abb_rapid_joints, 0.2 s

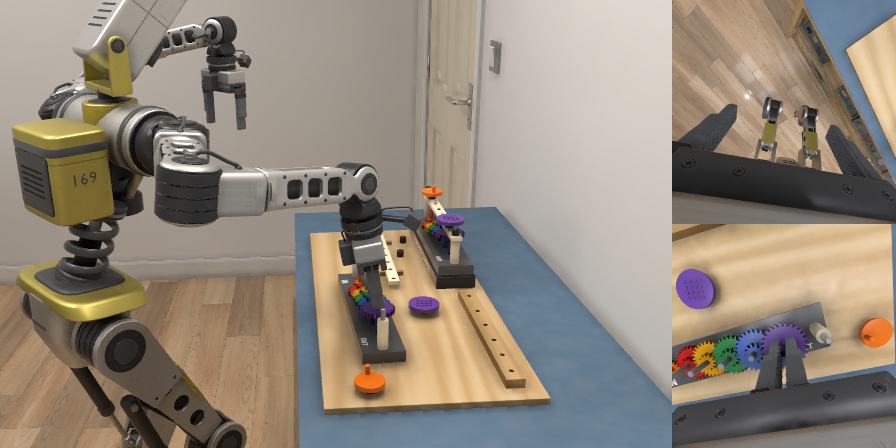R joints 85 125 -94 123 -99 74 41, 206 -535 98, 13 -12 -98, -67 -75 0, 6. L joints 113 35 -86 104 -67 101 -108, 387 116 290, 0 0 -100, 0 -100 0, 110. Torso joints 379. Base. Camera -598 -1260 610, 66 67 -33, 71 -70 -1
T_ROB_R: MoveAbsJ [85.2,125.2,-93.9,122.5,-98.8,74.1,40.5], vmax, fine, tool0;
T_ROB_R: g_MoveTo 6.3;
T_ROB_L: MoveAbsJ [113.4,35.2,-86.4,104.5,-66.9,101.2,-107.7], vmax, fine, tool0;
T_ROB_L: g_MoveTo 110.0;
Set_torso [379.0];
Set_base [0.0,0.0,0.0];

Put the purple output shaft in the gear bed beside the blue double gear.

T_ROB_R: g_MoveTo 18.3;
